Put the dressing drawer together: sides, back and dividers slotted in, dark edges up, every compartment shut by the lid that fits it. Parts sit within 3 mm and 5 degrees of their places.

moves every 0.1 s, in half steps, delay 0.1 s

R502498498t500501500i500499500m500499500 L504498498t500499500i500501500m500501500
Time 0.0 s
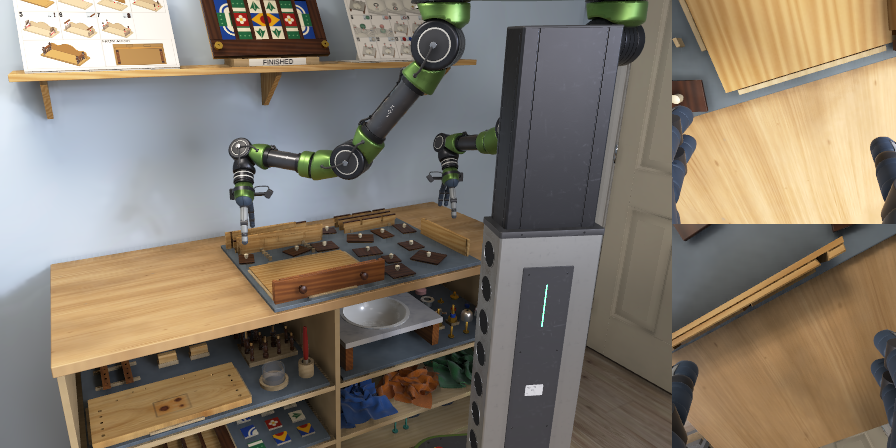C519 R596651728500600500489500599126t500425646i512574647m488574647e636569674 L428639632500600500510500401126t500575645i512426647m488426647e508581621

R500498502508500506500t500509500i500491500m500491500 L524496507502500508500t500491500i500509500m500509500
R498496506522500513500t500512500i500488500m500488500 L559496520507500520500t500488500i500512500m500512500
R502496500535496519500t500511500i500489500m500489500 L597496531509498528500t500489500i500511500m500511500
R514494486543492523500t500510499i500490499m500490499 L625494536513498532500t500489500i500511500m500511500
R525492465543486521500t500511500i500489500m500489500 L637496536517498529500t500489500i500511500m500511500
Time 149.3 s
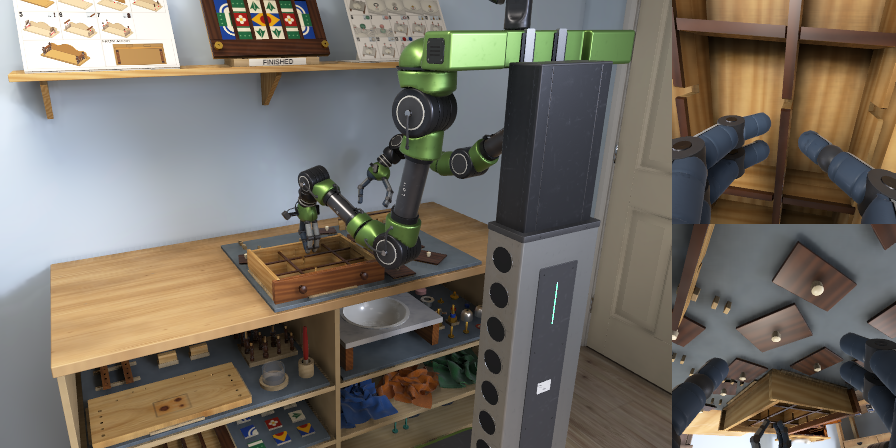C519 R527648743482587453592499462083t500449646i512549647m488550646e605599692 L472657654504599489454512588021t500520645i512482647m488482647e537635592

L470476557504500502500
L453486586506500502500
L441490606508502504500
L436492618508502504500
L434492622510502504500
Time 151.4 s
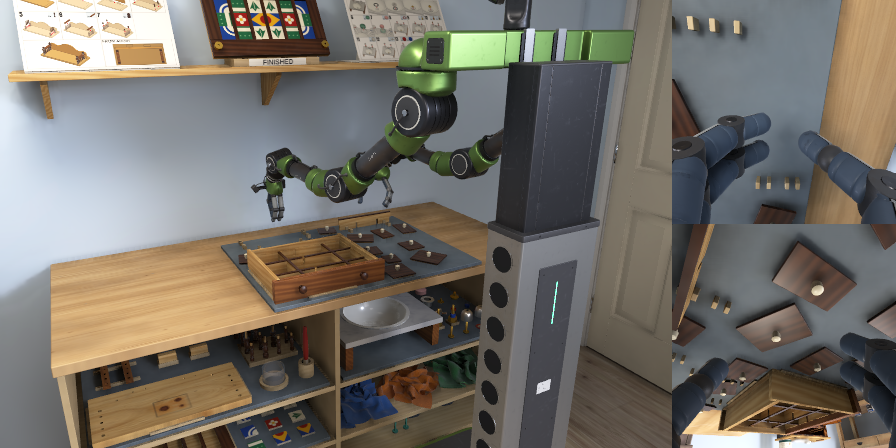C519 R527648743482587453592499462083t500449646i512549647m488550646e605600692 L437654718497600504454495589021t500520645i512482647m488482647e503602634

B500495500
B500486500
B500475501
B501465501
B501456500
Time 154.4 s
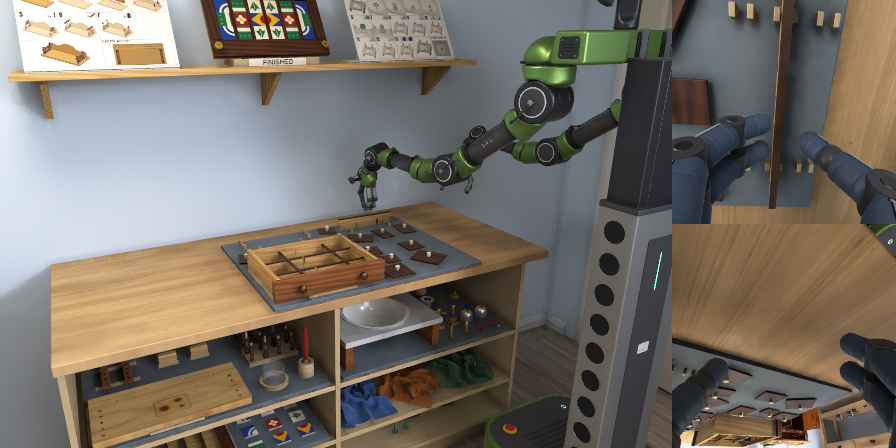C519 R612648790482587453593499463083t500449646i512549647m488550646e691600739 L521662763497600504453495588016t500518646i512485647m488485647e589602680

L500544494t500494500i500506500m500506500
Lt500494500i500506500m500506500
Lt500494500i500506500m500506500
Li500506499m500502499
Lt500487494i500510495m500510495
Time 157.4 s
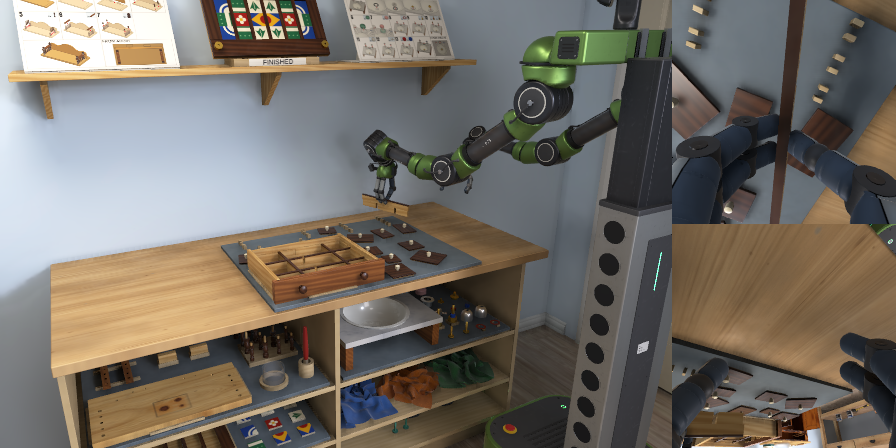C519 R612648790482587453593499463083t500449646i512549647m488550646e691600739 L540650754494600496574507567001t500509644i512491647m488491647e588602680

L528494487498542502500
L524494489498538502500
L516496491498526502500
L510496496t500472483i500528483
hold
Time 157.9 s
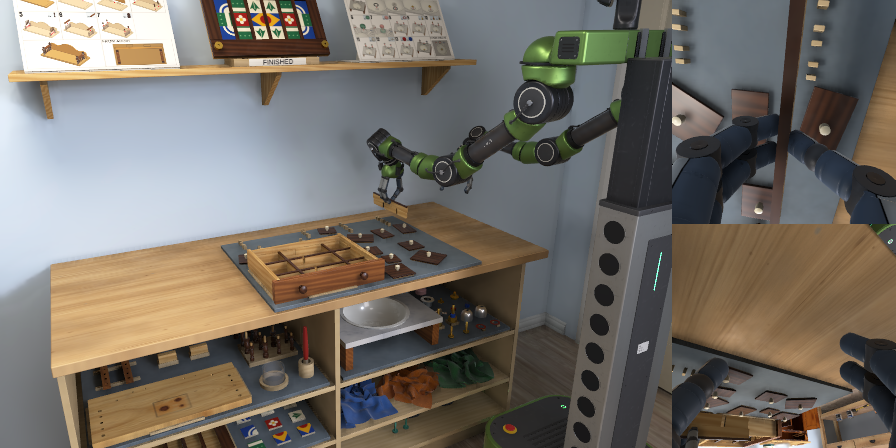C519 R612648790482587453593499463083t500449646i512549647m488550646e691600739 L544649752492600496588509547001t500509644i512491647m488491647e590603681

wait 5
L502496496
hold
hold
hold
B500501500
B498504500
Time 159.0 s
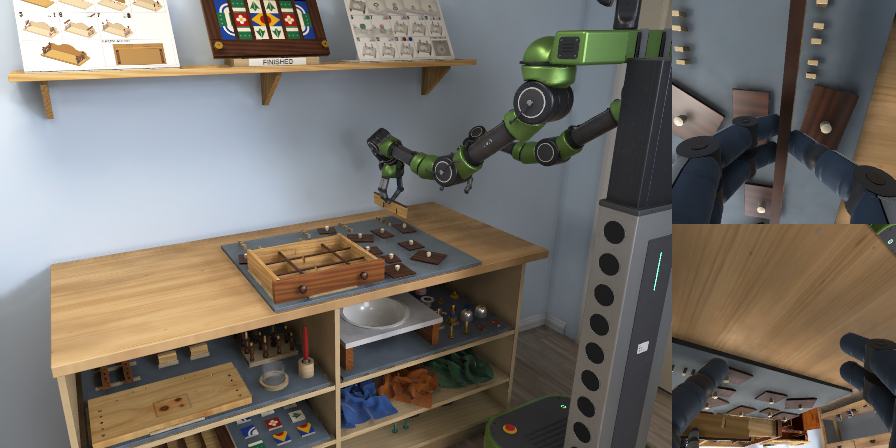C519 R612648790482587453593499463083t500449646i512549647m488550646e690600739 L544649752492600495588509547001t500509644i512491647m488491647e590603681

B494510500
B490518500
B486526500
L498498492 B482533501
B477539501
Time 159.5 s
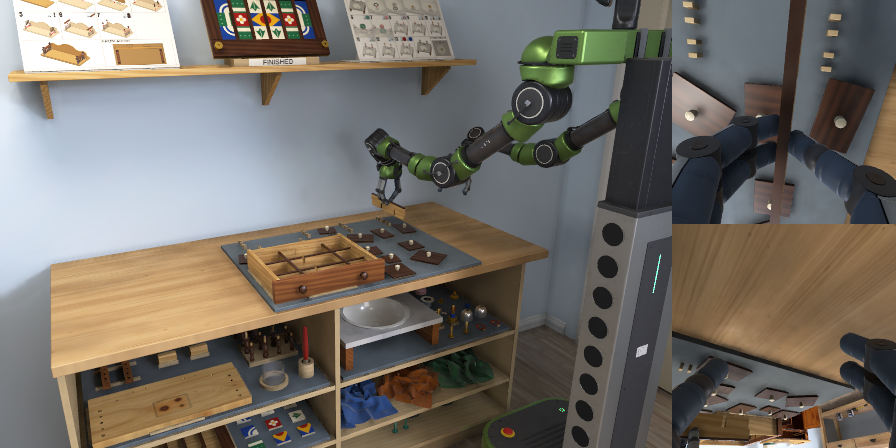C519 R608648782482586453593499463083t500449646i512549647m488550646e684600729 L539649744491600495588510547001t500509644i512491647m488491647e583603671

B474545501
B472550500
B470554501
B467558501
Lt500473484i500529483 B465561501
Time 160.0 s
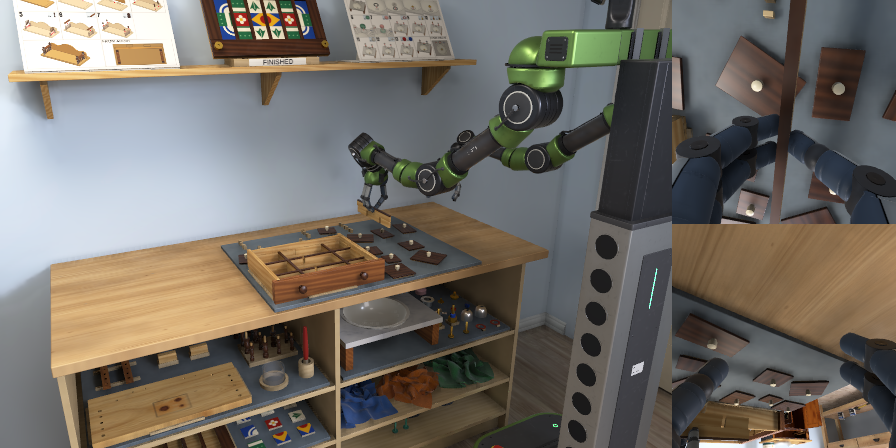C519 R589648754482586453593499463083t500449646i512549647m488550646e667600703 L521649715492600495588510547001t500509644i512491647m488491647e567603644

B465563501
B464564501
B464564501
B464563501
B466561501
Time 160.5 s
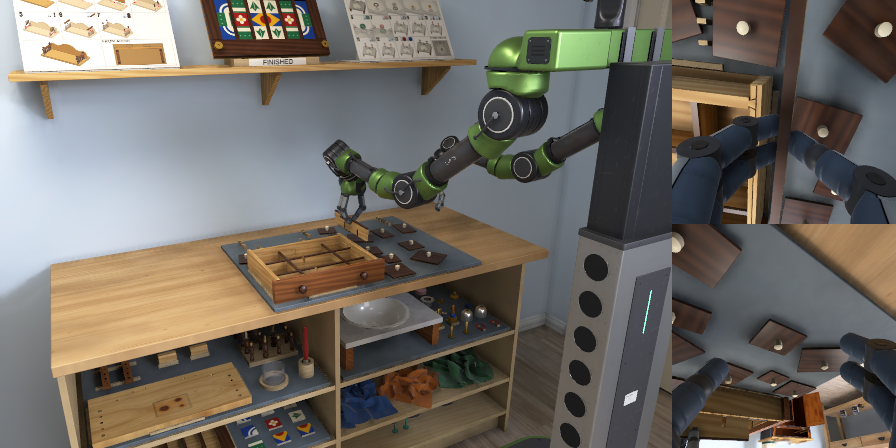C519 R570648724482587453593499463083t500449646i512549647m488550646e647600671 L502649685492600496588509547001t500509644i512491647m488491647e546603612

B467558501
B469555500
B471551500
B474546501
B478539501
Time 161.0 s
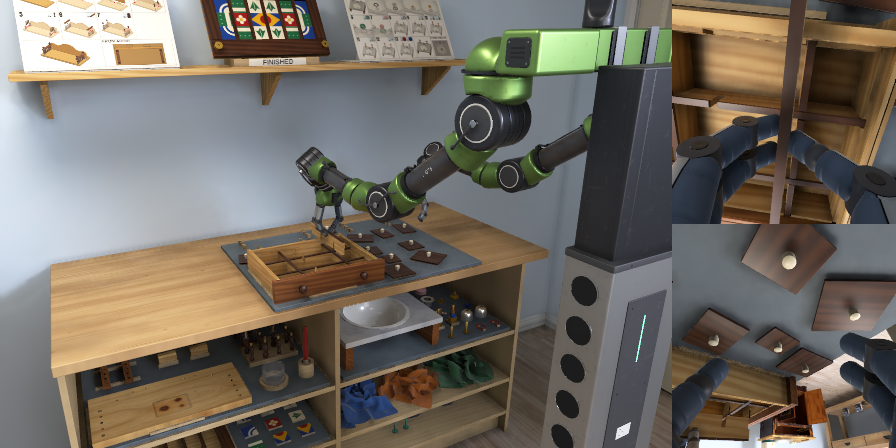C519 R552648695482587453593499463083t500449646i512549647m488550646e630600643 L484649656492600496587509548001t500509644i512491647m488491647e529603584

B482533501
B485527500
B489520500
B493512500
hold
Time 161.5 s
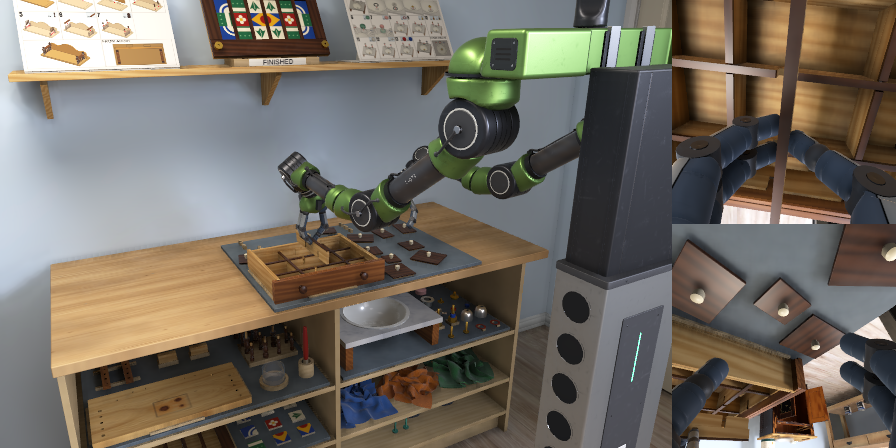C519 R542648680483587453593499464083t500449646i512549647m488550646e622600631 L475649641492600496587509548001t500509644i512491647m488491647e522603571

hold
hold
Lt500473485i500529482m500529483
hold
hold
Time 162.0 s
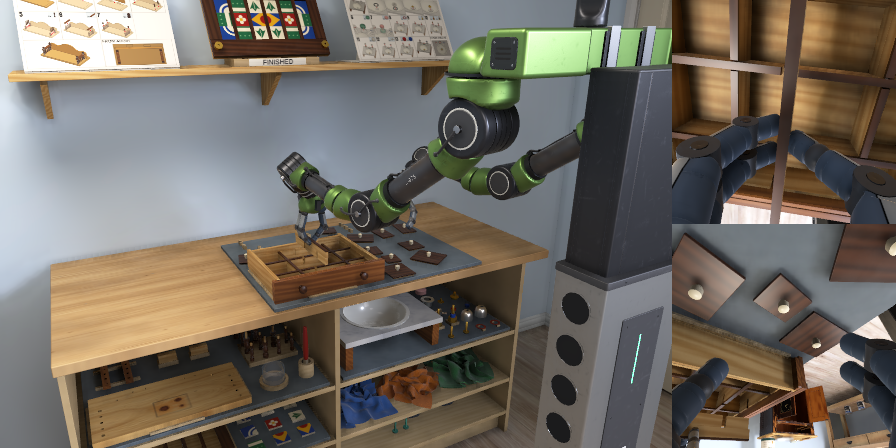C519 R543648681482587453593499464083t500449646i512549647m488550646e622600631 L475649642492600495587510548001t500510644i512491647m488491647e522603571

hold
hold
hold
L502500500
L496512498
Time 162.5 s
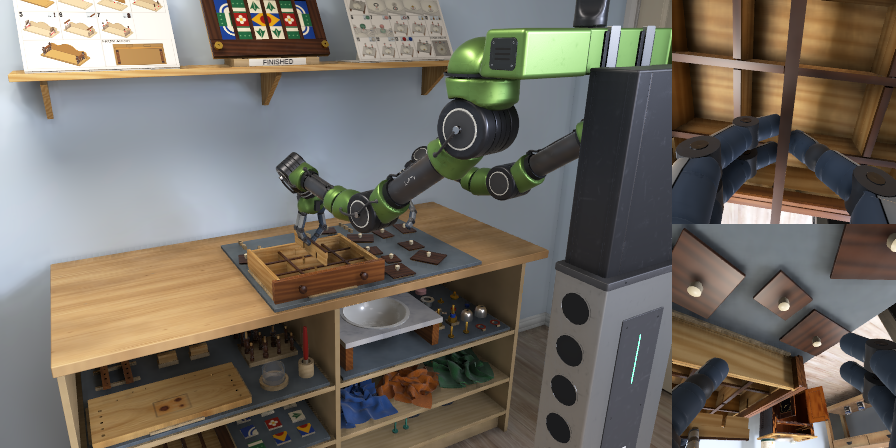C519 R543648680482587453593499464083t500449646i512549647m488550646e621600630 L475649641492600495587509548001t500510644i512491647m488491647e521603571

L490524496
L492530496
L496528498
L500522498
L502516498
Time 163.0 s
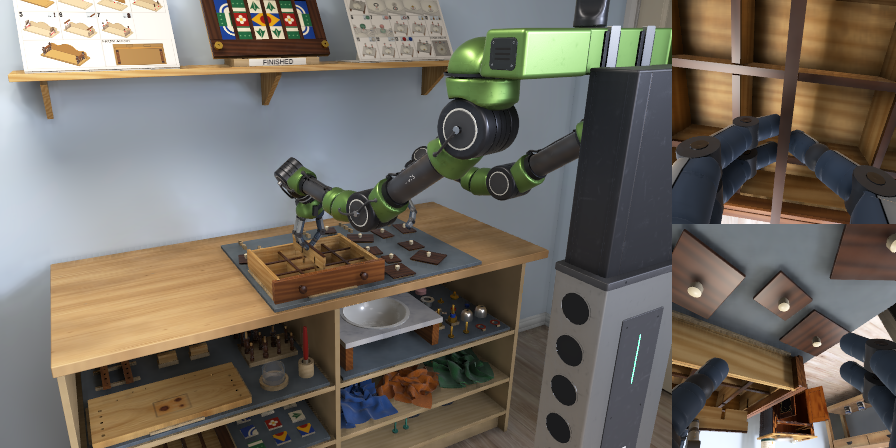C519 R543648680482587453593499464083t500449646i512549647m488550646e621600630 L473654641492600495587509548001t500510644i512491647m488491647e521602571

L504512498
L504510498
hold
hold
hold
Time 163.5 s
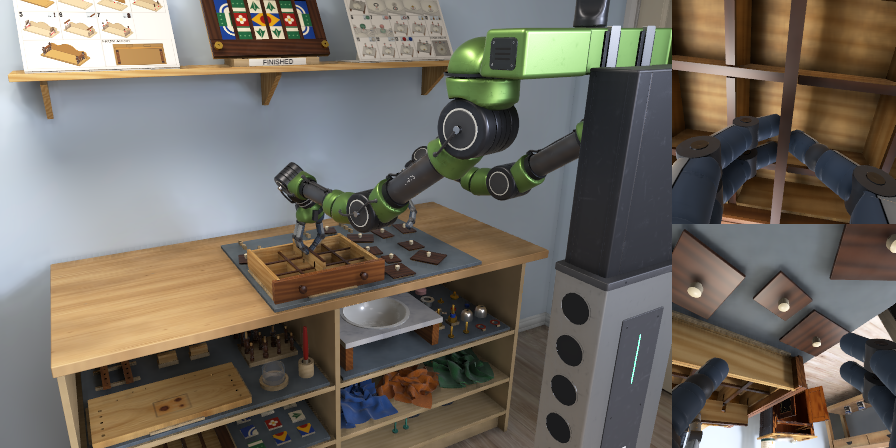C519 R543648680482587453593499464083t500449646i512549647m488550646e621600630 L473657641492600495587509548001t500510644i512491647m488491647e521603571

hold
L502500498498502500500
L502502500496502498500
L502502502494502498500
L502502502
L502504500500500502500
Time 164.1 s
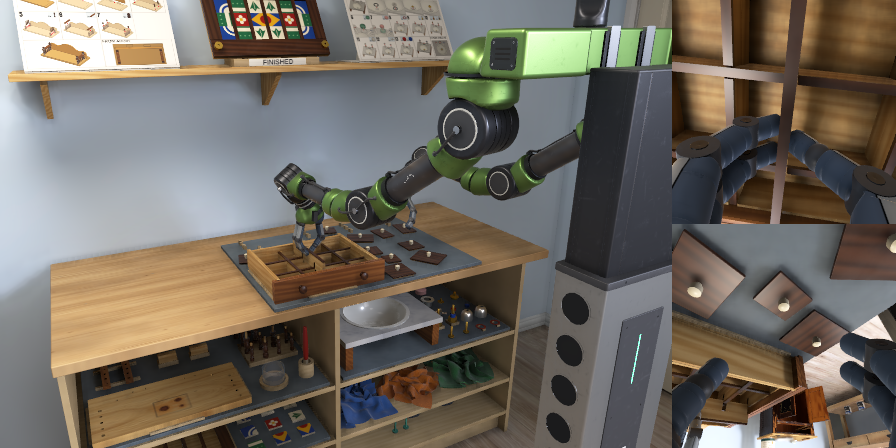C519 R543648680482587453593499464083t500449646i512549647m488550646e621600630 L473658642493599493588510547001t500510644i512491647m488491647e520600572

L502508498
L504512496504500502500
L504514496504500502500
L504514496
L504514498
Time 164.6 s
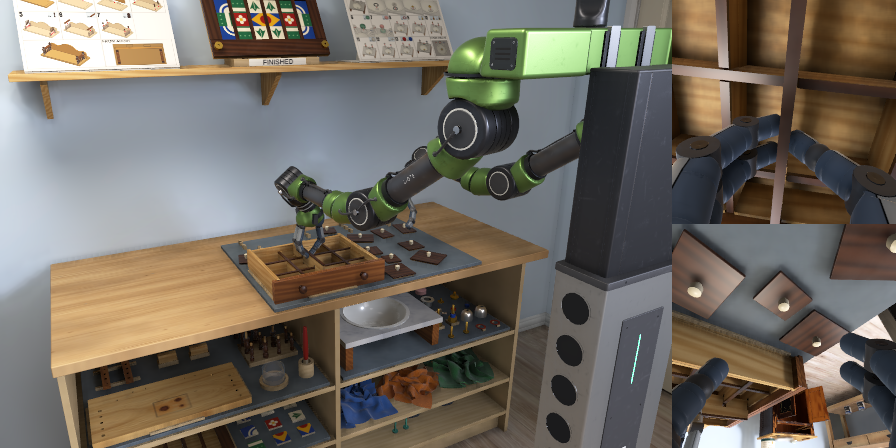C519 R543648680482587453593499464083t500449646i512549647m488550646e621600630 L473660641492600495588510547001t500510645i512491647m488491647e521602571

L502512498
L504512498
hold
L504504498
hold
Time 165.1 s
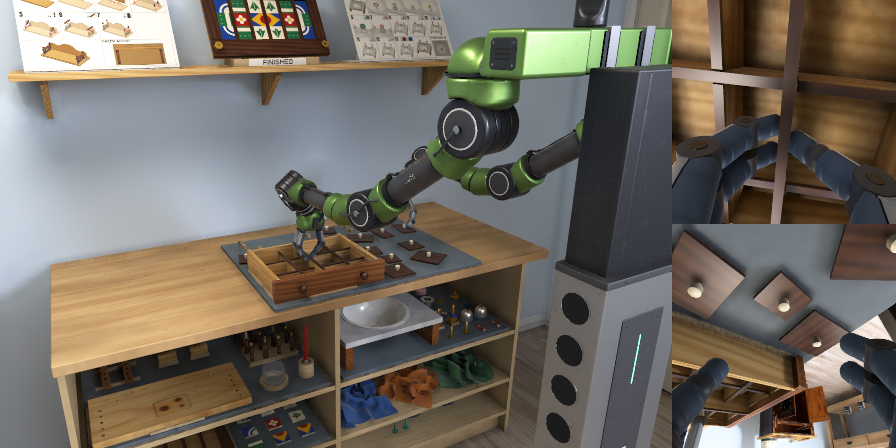C519 R543648680482587453593499464083t500449646i512549647m488550646e621600630 L473663641491599495588510547001t500510645i512491647m488491647e521602571

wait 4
L504496498t500474485i500530481
hold
hold
L504506498
L506514498500502500500
L506518498
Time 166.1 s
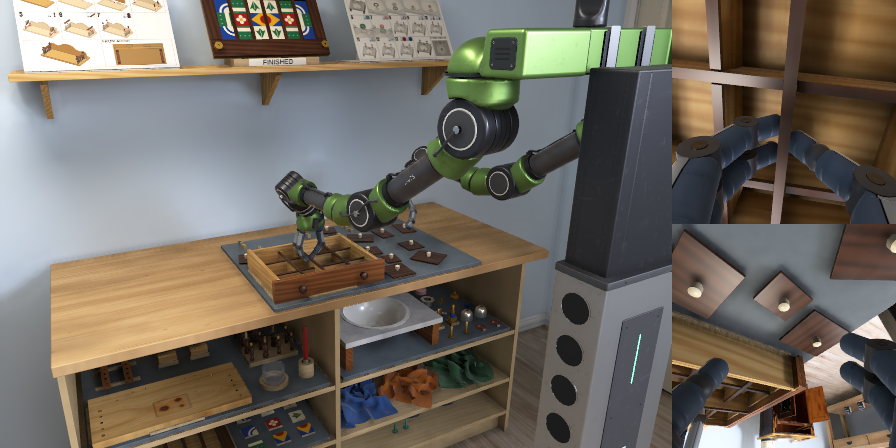C519 R543648680482587453593499464083t500449646i512549647m488550646e621600630 L473664641491599495588510547001t500510644i512492646m488492646e521602571

L504516498
L504512498
hold
hold
hold
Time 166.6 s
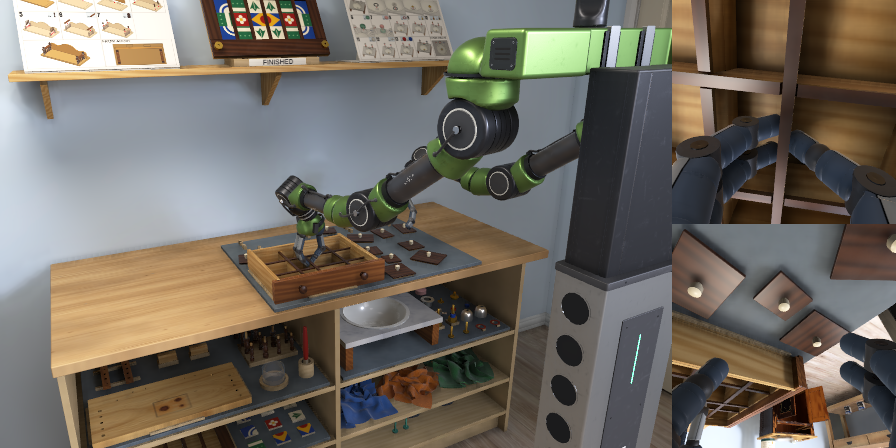C519 R543648680482587453593499464083t500449646i512549647m488550646e621600630 L473667641491600495588510546001t500510644i512492646m488492646e521602571

hold
L506500496
hold
L506502496t500480490i500523487m500522488
Lt500493497i500508496m500508496
L504500498t500501500i500499500m500499500
Lt500502500i500498500m500498500
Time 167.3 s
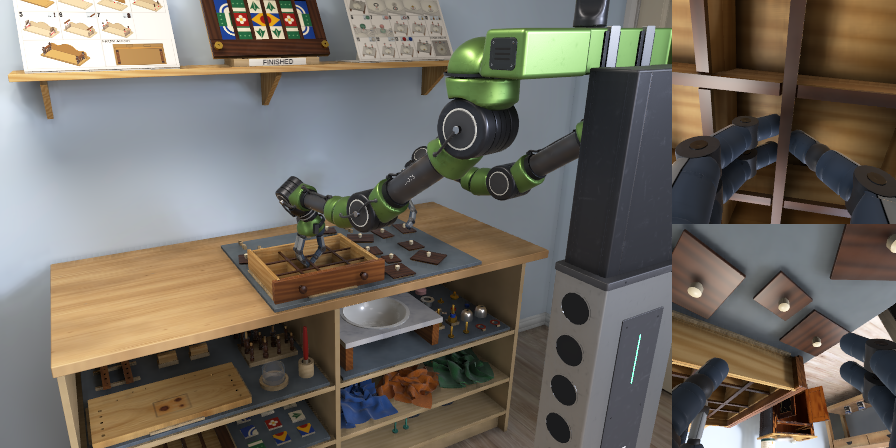C519 R543648680482587453593499464083t500449646i512549647m488550646e621600630 L473667641491600495588510546004t500511645i512490647m488490647e521602571

Lt500503500i500497500m500497500
Lt500504500i500497500m500497500
Lt500508500i500492499m500492499
Lt500505501i500494500m500494500
hold
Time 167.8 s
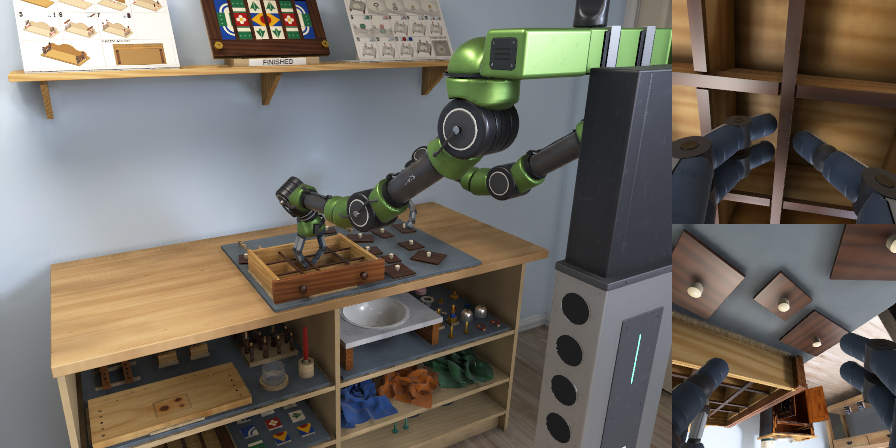C519 R543648680482587453593499464083t500449646i512549647m488550646e621600630 L474667641491600495588510546018t500518645i512483646m488484646e521602571

hold
hold
Lt500501500
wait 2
L504492498t500499500i500501500m500501500
L504464498t500495499i500503499m500503499
L504436498500498500500t500499500i500501500m500501500
L504428498t500499500
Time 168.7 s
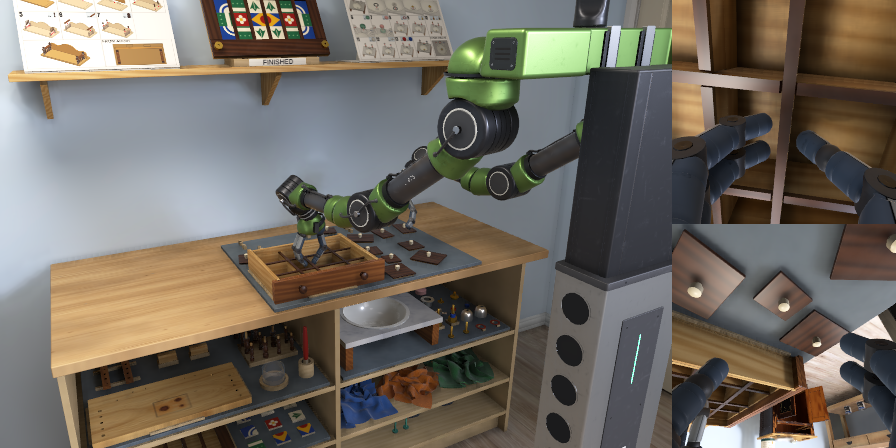C519 R543648680482587453593499464083t500449646i512549647m488550646e621600630 L474661641491600495588510547016t500517645i512484646m488484646e521603571

L504440496500494498500t500501500
L506460492500486498500
L508474490502478498500
L512484486502468498500
L513490482502460498500
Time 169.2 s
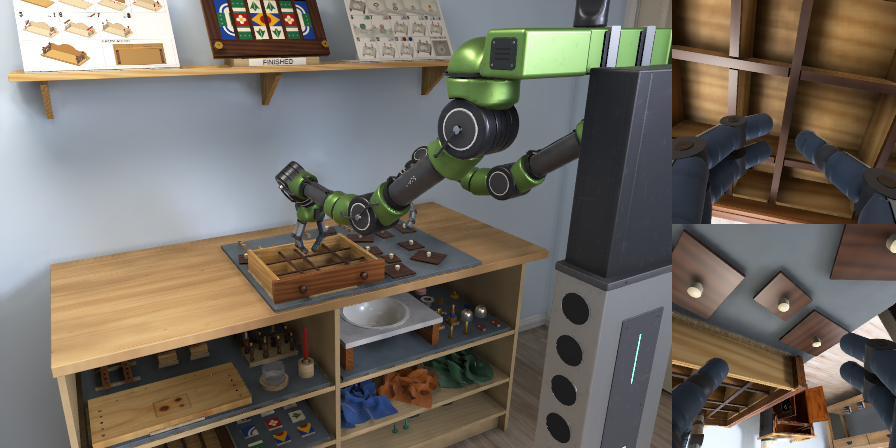C519 R543648680482587453593499464083t500449646i512549647m488550646e621600630 L474655640493600495583509556017t500517645i512483647m488483647e522605569

L515494479502454496500
L513494480504452496500
L513494480504452498500
L513494480504454498500
L515494479504454498500
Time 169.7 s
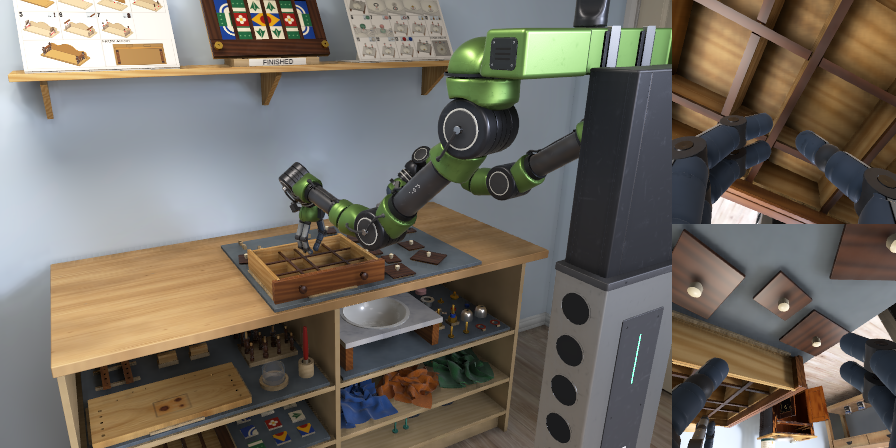C519 R543648680482587453593499464083t500449646i512549647m488550646e621600630 L477654636497600495560506580017t500518645i512483647m488483647e527613562

L515494479506454498500
L515494479506454498500
L513496480504454500500
L513498480504456500500
L513502482504458500500
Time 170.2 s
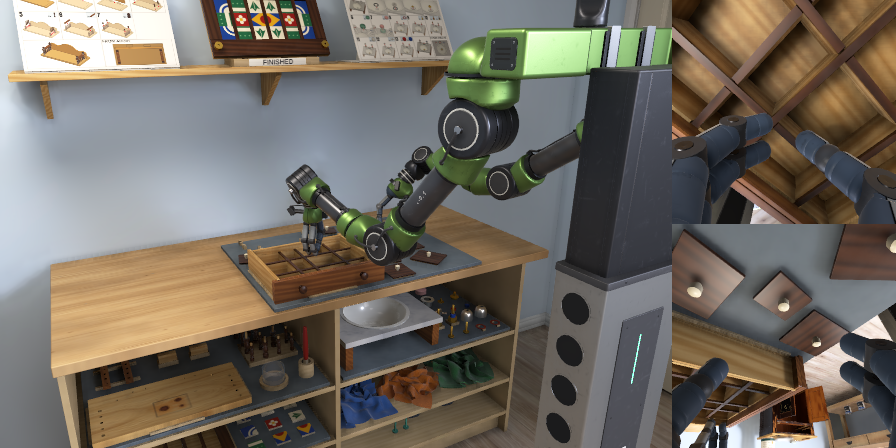C519 R543648680482587453593499464083t500449646i512549647m488550646e621600630 L479653632499600498531502595017t500518645i512483647m488483647e532620556

L513504484504460500500
L512506486504466500500
L508502490502476500500
hold
hold
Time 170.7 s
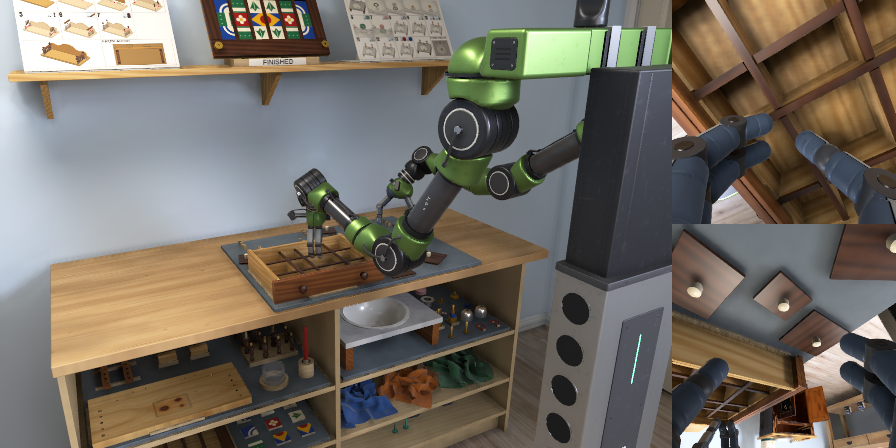C519 R543648680482587453593499464083t500449646i512549647m488550646e621600630 L481654630500600500510500600017t500518645i512483647m488483647e536624552

hold
hold
B502499500
B507496500
B516491500
B525485500
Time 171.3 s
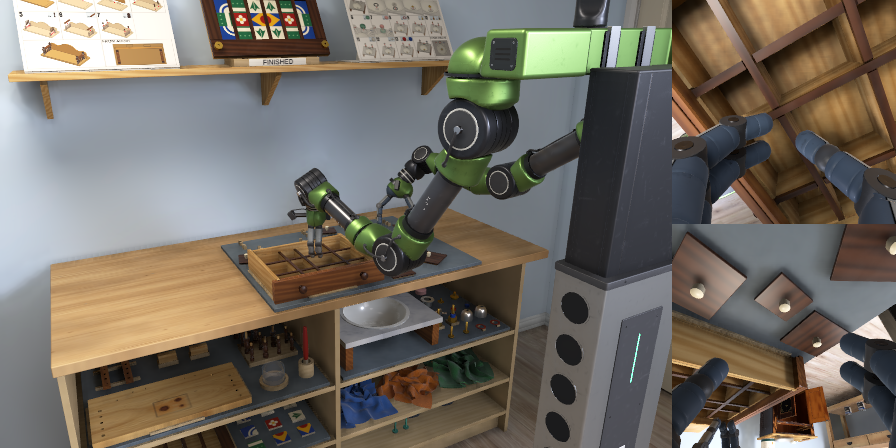C519 R543648683483587454593499464083t500449646i512549647m488550646e621599634 L481654632500600500510500600017t500518645i512483647m488483647e536624555

B533481500
B539477500
B544474500
B548472501
B550471501
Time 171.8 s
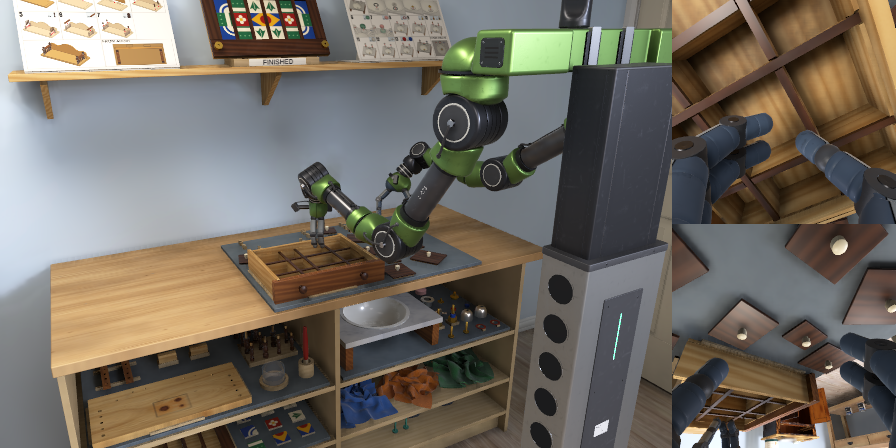C519 R543648711482587453593499464083t500449646i512549647m488550646e622599658 L481654660500600500510500600017t500518645i512483647m488483647e537624580

B551470500
B550470500
B549472500
L504498498 B546474500
B541477500
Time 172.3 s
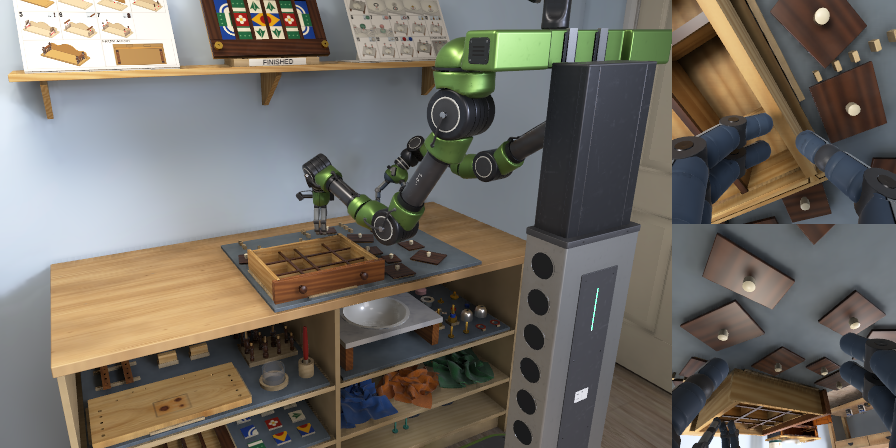C519 R544648738482587453593499464083t500449646i512549647m488550646e623600688 L482654687500600500510500600017t500518645i512483647m488483647e538624609

B534480501
B527484500
B519488500
B511494500
hold
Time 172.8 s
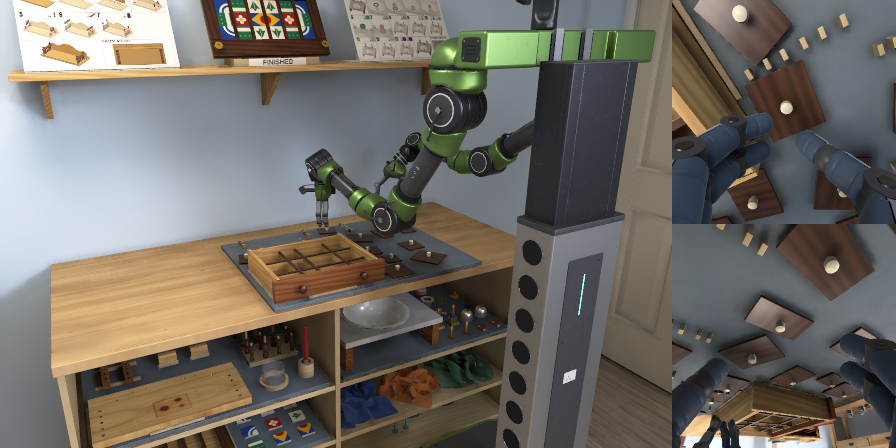C519 R544648753482586453593499464083t500449646i512549647m488550646e623600703 L483654702500600500509500600017t500518645i512483647m488483647e538624624

hold
hold
hold
hold
hold
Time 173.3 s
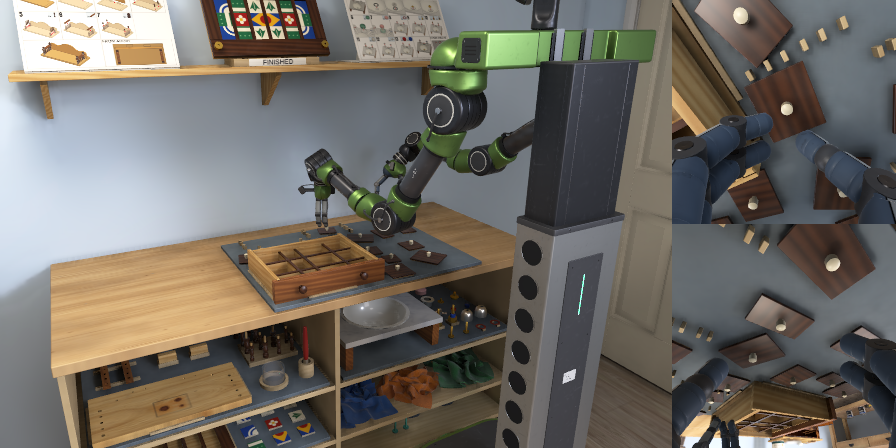C519 R544648752483587453593499464083t500449646i512549647m488550646e623600703 L482654701500600500509500600017t500518645i512483647m488483647e538624624

hold
hold
hold
hold
hold
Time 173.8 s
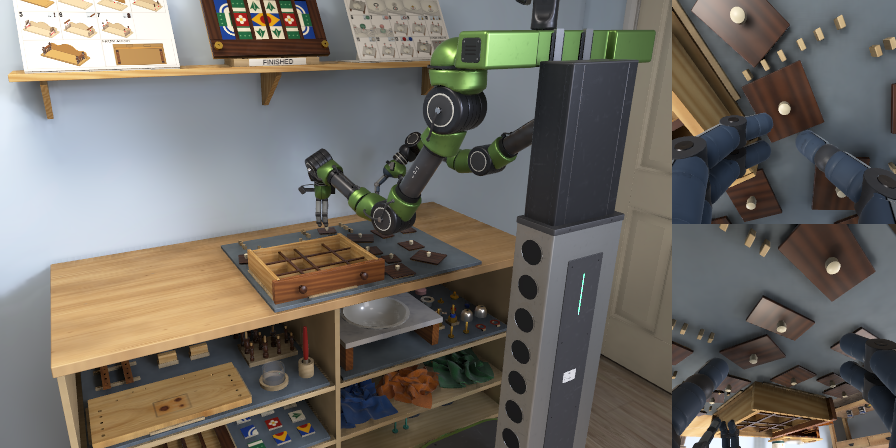C519 R544648753483587453593499464083t500449646i512549647m488550646e623600703 L482654702500600500509500600017t500518645i512483647m488483647e538624624

hold
hold
L504536502
L506570506500502500500
L508592504
L504586502t500496500i500504500m500504500
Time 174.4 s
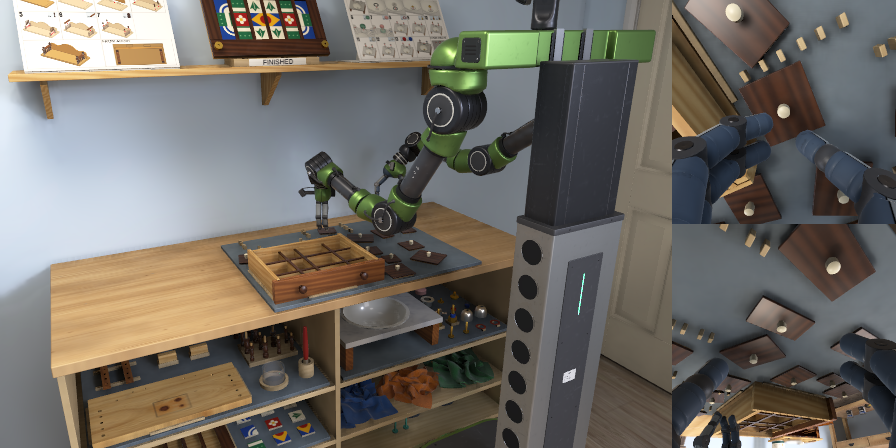C519 R544648753483587453593499464083t500449646i512549647m488550646e623600703 L483661702500600500510500600017t500518645i512483647m488483647e539625623

L502570500i500505500m500505500
L502554498t500495500i500505500m500505500
L502532498t500495500i500505500m500505500
Lt500495500i500505500m500505500
Lt500495500i500505500m500505500
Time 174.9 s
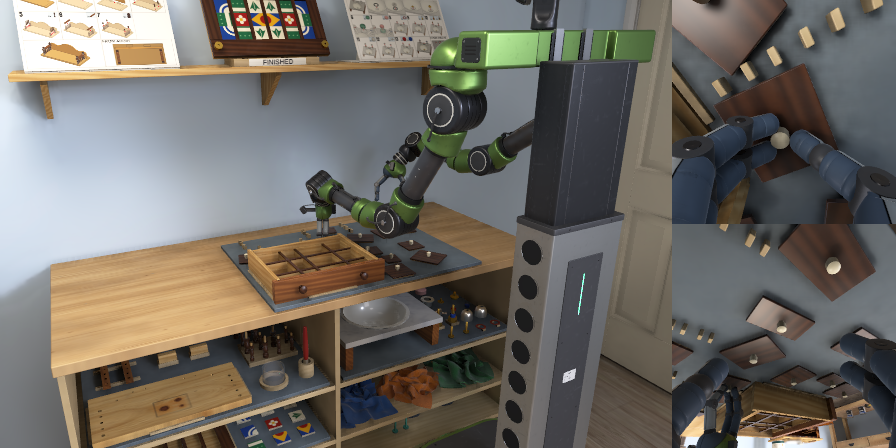C519 R544648753483587453593499464083t500449646i512549647m488550646e623600703 L483673703500600500510500599007t500512645i512488647m488489647e540626622

L502496498t500499499i500502499m500502499
L502470498t500496498i500504498m500504498
L502436500t500495497
L500402500t500493497i500505498m500505498
L502392498t500494498
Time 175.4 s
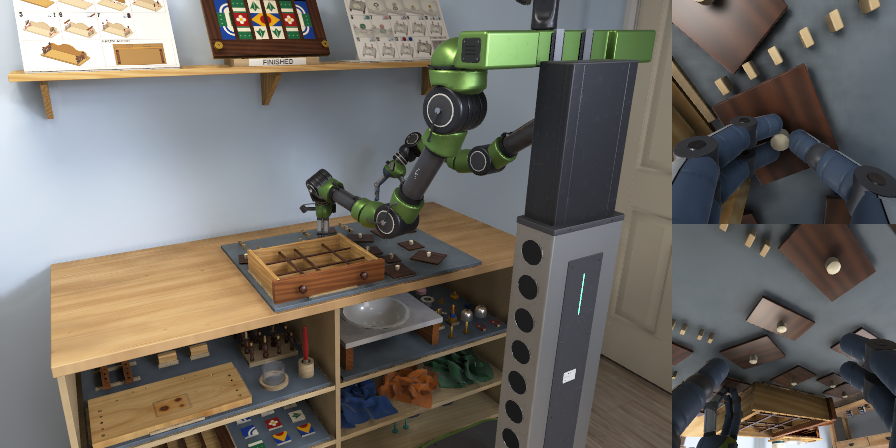C519 R544648753483587453593499464083t500449646i512549647m488550646e623600703 L483668703500600500510500599004t500511645i512490647m488490647e540625623

L500410492
L494438486
L479464467
L462482447500498500500
L445490422
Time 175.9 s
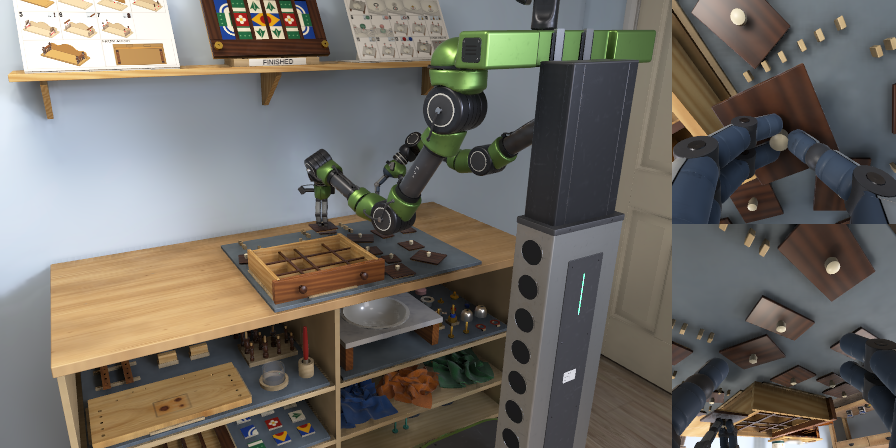C519 R544648753483587453593499464083t500449646i512549647m488550646e623600703 L481653700500600500510500599003t500511645i512490647m488490647e537624623

L435496404500496500500
L427496394500496500500
L424498392
L424498392500496500500
L424498392498496500500
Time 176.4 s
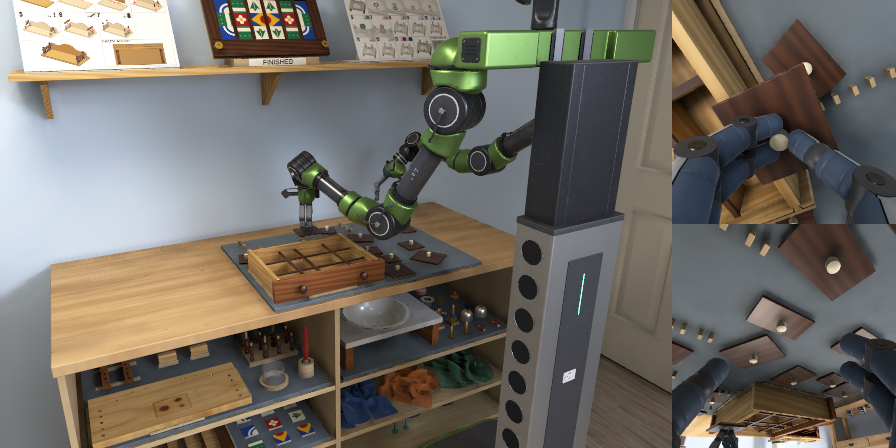C519 R544648753483587453593499464083t500449646i512549647m488550646e623600703 L466653681500600500508500600003t500511645i512490647m488490647e532625615

L424498392498496500500
L427498394498496500500
L429498398
L433500404500496500500
L441506414
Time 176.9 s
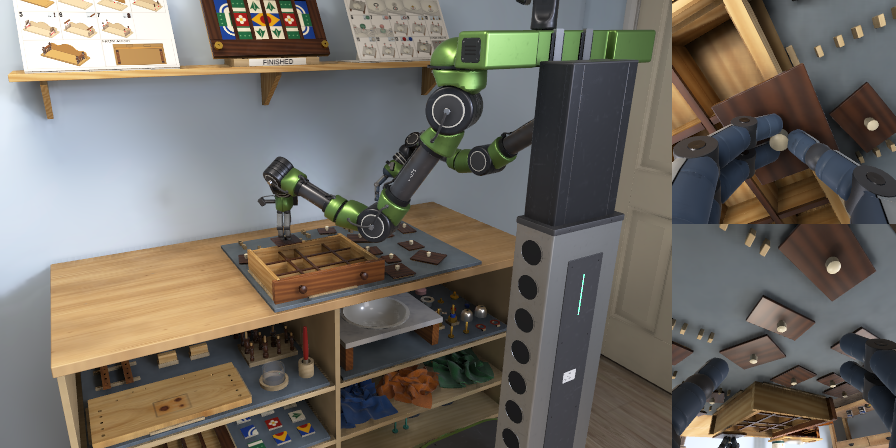C519 R544648753483587453593499464083t500449646i512549647m488550646e623600703 L451653659500600500505500600003t500511645i512490647m488490647e525623608

L452510428
L468510451500498502500
hold
hold
hold
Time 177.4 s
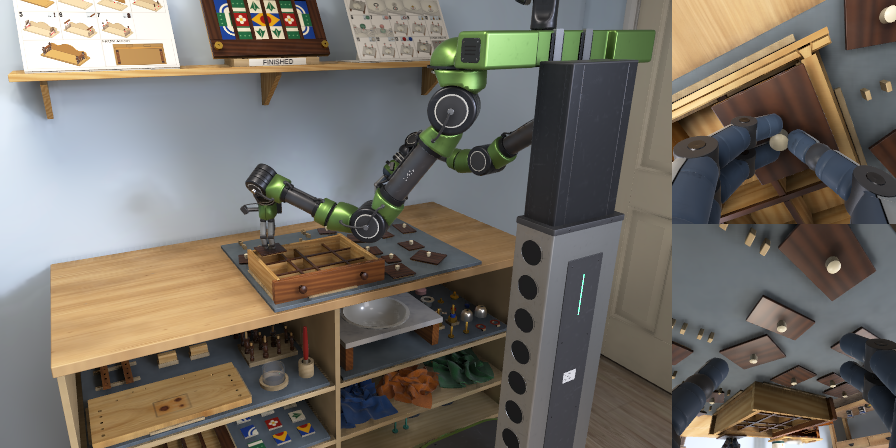C519 R544648753483587453593499464083t500449646i512549647m488550646e623600703 L442655648500600500504500600003t500511645i512490647m488490647e522622605

hold
hold
hold
L506502500498500500500
L508510500496500502500
L508518502
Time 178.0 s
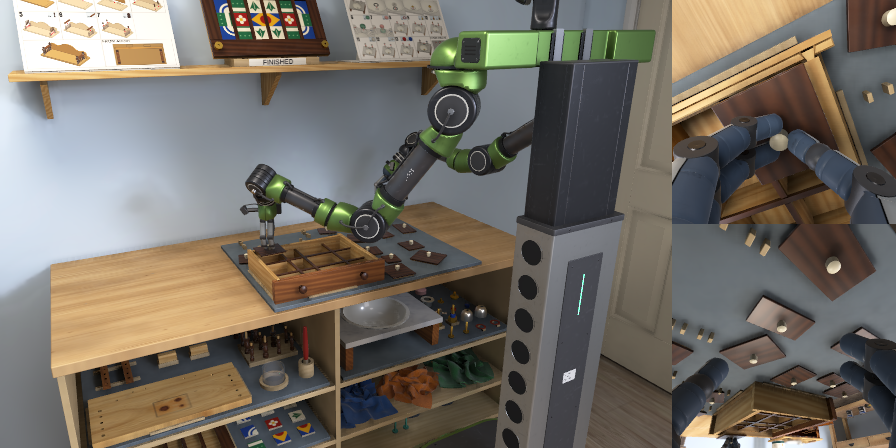C519 R544648753483587453593499464083t500449646i512549647m488550646e623600703 L443656648499600499503501600003t500511645i512490647m488490647e522622605

L506524502
L504526500
L502526498
Lt500498499i500502499m500502499
Lt500503500i500497500m500497500
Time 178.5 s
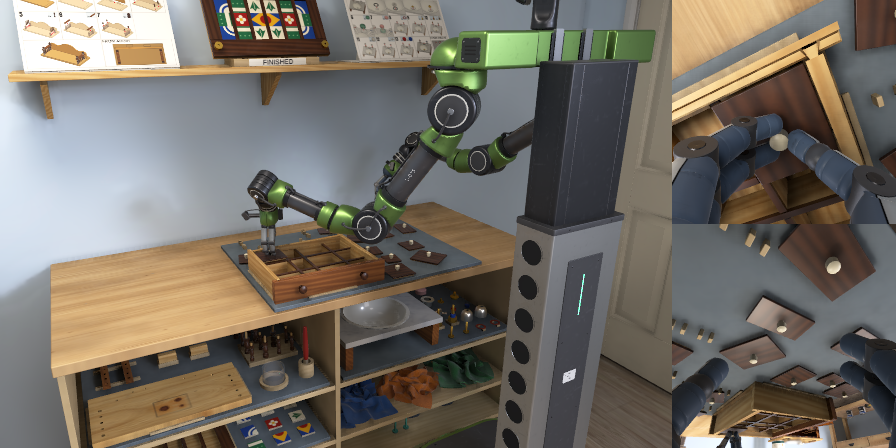C519 R544648753483587453593499464083t500449646i512549647m488550646e623600703 L443661648499600498503502600003t500511645i512490647m488490647e523623605

L502500500t500507500i500494500m500494500
Lt500507500i500493500m500494500
Lm500495500
Li500497500
Li500499500m500499500
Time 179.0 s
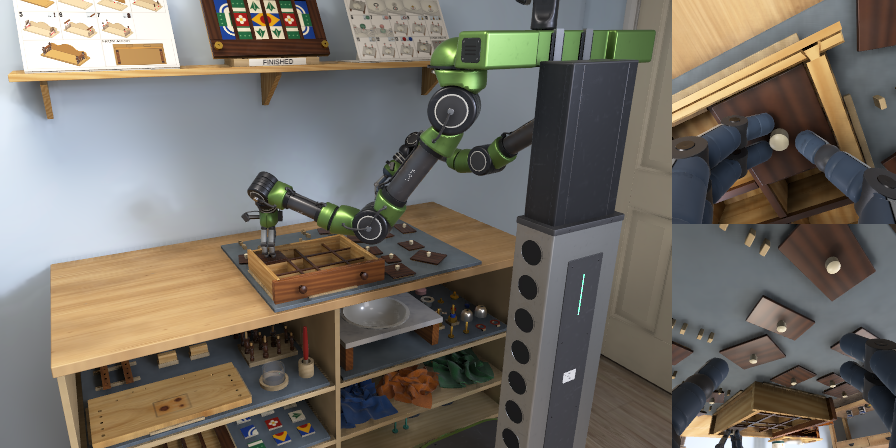C519 R544648753483587453593499464083t500449646i512549647m488550646e623600703 L443661648499600498503502600018t500518645i512483647m488483647e523623605

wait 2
L504494500
L504476500
L506458502t500499500
L510454508500502500500
L519464515
L539478537500504500500
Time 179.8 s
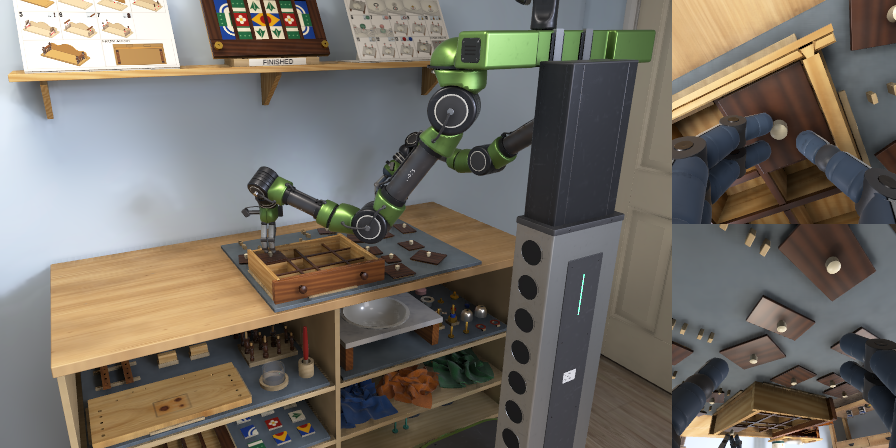C519 R544648753483587453593499464083t500449646i512549647m488550646e623600703 L443656649499600498504502600017t500517645i512483647m488483647e523622605

L562488560500506500500
L581494579500508500500
L591496589500508500500
L595500595500508500500
L597500597502508498500
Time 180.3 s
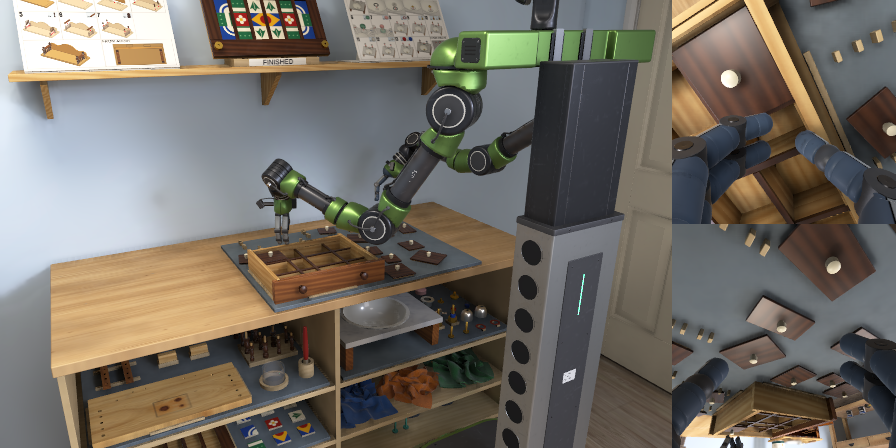C519 R544648753483587453593499464083t500449646i512549647m488550646e623600703 L457654662499600498508502600017t500517645i512483647m488483647e531625610

L597500595502508498500
L595500595502508500500
L595500595502510500500
L597500595502510500500
L597500595502510498500
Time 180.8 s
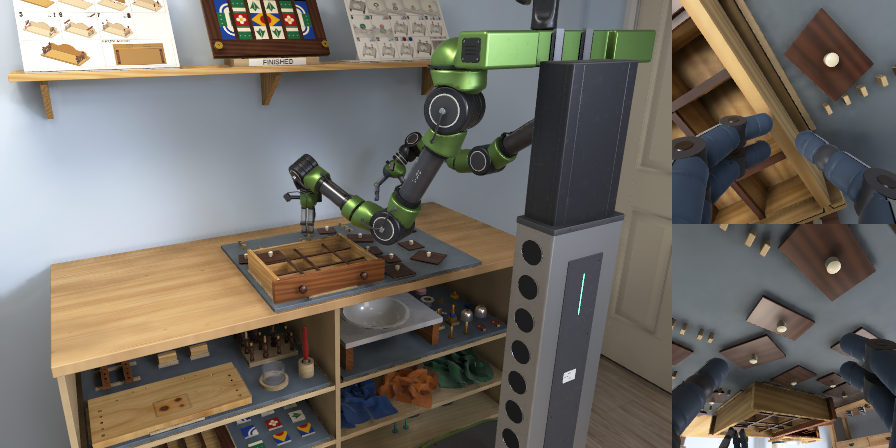C519 R544648753483587453593499464083t500449646i512549647m488550646e623600703 L476655682499600499514501599017t500517645i512483647m488483647e539627616

L597500595502508498500
L595502595500508500500
L593502595500508500500
L593508593502508500500
L591516591502508498500
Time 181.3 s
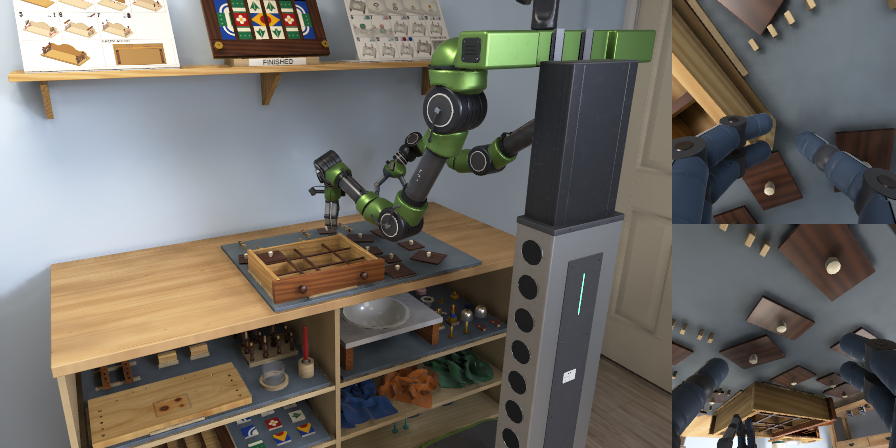C519 R544648753483587453593499464083t500449646i512549647m488550646e623600703 L497655704499600499521501598017t500517645i512483647m488483647e545627623

L587522587502508500500
L583524581502508500500
L574526574502508500500
L564528562
L543522541
